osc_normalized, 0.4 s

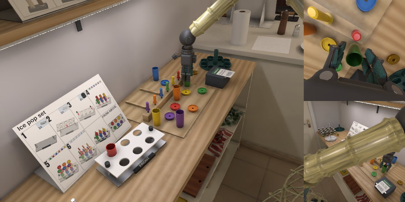R 708 -476 936, 0 0 -100, -5 -100 0, 56. Base. Camera 492 711 1616, 29 -76 -58, -95 -30 -8

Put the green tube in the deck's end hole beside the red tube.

[0.004, -0.003, -0.006, 0.000, 0.000, 0.000, 0.71, 0.000, 0.000, 0.000]
